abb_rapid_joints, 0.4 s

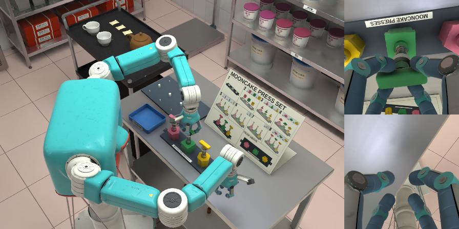R joints 84 45 -72 77 -88 90 27, 547 -205 103, -1 0 -100, -93 -36 1, 27, tips 0 -20 123, 20 0 123, 0 20 123, -20 0 123. L joints 99 43 -83 102 -77 82 -117, 426 89 139, 0 0 -100, -97 26 0, 32, tips 0 22 122, 18 0 122, 0 -23 123, -19 0 122. Torso joints 424. Base. Camera 319 -1009 1339, 2 71 -71, 100 -4 -1
T_ROB_R: MoveAbsJ [84.3,45.4,-71.7,76.8,-87.7,90.3,26.9], vmax, fine, tool0;
T_ROB_R: g_MoveTo 26.6;
T_ROB_R: Set_thumb [0.0,-20.0,123.0];
T_ROB_R: Set_index [20.2,0.0,122.9];
T_ROB_R: Set_middle [0.0,20.0,123.1];
T_ROB_R: Set_ring [-20.3,0.0,123.1];
T_ROB_L: MoveAbsJ [99.4,42.6,-82.6,101.9,-77.2,82.2,-117.0], vmax, fine, tool0;
T_ROB_L: g_MoveTo 31.6;
T_ROB_L: Set_thumb [0.0,21.9,122.3];
T_ROB_L: Set_index [18.2,0.0,122.3];
T_ROB_L: Set_middle [0.0,-23.1,122.8];
T_ROB_L: Set_ring [-19.2,0.0,122.2];
Set_torso [424.0];
Set_base [0.0,0.0,0.0];

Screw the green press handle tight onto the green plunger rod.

T_ROB_R: MoveAbsJ [84.3,45.4,-71.7,76.8,-87.7,90.3,27.0], vmax, fine, tool0;
T_ROB_R: g_MoveTo 26.8;
T_ROB_R: Set_thumb [0.0,-20.1,123.0];
T_ROB_R: Set_index [20.2,0.0,122.8];
T_ROB_R: Set_middle [0.0,20.1,123.0];
T_ROB_R: Set_ring [-20.4,0.0,123.1];
T_ROB_L: MoveAbsJ [100.9,43.4,-81.1,101.7,-75.4,84.2,-118.5], vmax, fine, tool0;
T_ROB_L: g_MoveTo 71.6;
T_ROB_L: Set_thumb [0.0,47.9,122.7];
T_ROB_L: Set_index [42.6,0.0,123.2];
T_ROB_L: Set_middle [0.0,-48.3,122.2];
T_ROB_L: Set_ring [-42.4,0.0,123.1];
